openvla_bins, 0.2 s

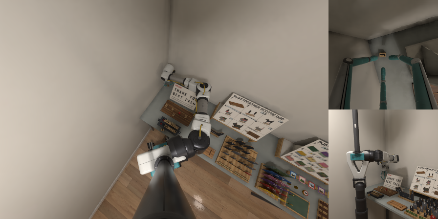R 41 -292 1260, 1 20 98, 23 95 -20, 40, tips 0 -26 199, 23 13 199, -23 13 199. Base. Camera 1144, 0 -36 -93

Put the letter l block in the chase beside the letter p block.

127 129 134 128 127 126 58 128 128 128 128 128 128 128 128 128 128 128 128
